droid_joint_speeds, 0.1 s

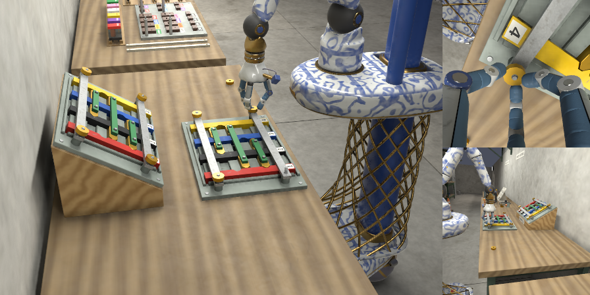R joints -29 23 -12 133 13 24 4, 378 108 61, 2 1 -100, 100 4 2, 22, tips 0 -23 147, 8 12 140, -17 10 147. Torso joints 586. Base. Camera 741 1558 784, -15 -85 -51, -98 18 0

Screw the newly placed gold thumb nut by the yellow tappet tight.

[-0.14, 0.08, -0.17, 0.02, 0.31, 0.00, 0.66, 0.82, 0.000, 0.000, 0.000, 0.000, 0.000, 0.000, 0.000, 0.000, 0.000, 0.000, 0.000, 0.000, 0.00]
